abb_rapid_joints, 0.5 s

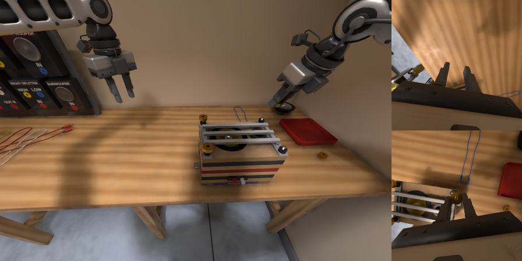R joints 126 58 -111 104 -77 75 -159, 487 -251 1113, 35 15 -93, 40 -92 0, 26. L joints 120 35 -112 73 114 -94 91, 520 229 1115, 0 0 -100, 83 -56 0, 34. Torso joints 420. Base. Head 0 40. Camera 125 0 1302, 77 0 -64, 0 -100 0
T_ROB_R: MoveAbsJ [126.0,57.9,-110.6,103.7,-77.5,75.2,-159.5], vmax, fine, tool0;
T_ROB_R: g_MoveTo 26.1;
T_ROB_L: MoveAbsJ [120.2,34.7,-111.6,73.2,114.3,-94.1,90.6], vmax, fine, tool0;
T_ROB_L: g_MoveTo 33.9;
Set_torso [419.8];
Set_base [0.0,0.0,0.0];
Set_head [-0.1,40.1];

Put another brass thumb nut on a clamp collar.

T_ROB_R: MoveAbsJ [122.9,56.3,-110.9,105.7,-79.6,71.8,-157.4], vmax, fine, tool0;
T_ROB_R: g_MoveTo 1.2;
T_ROB_L: MoveAbsJ [120.2,34.8,-111.6,73.3,114.3,-94.1,90.6], vmax, fine, tool0;
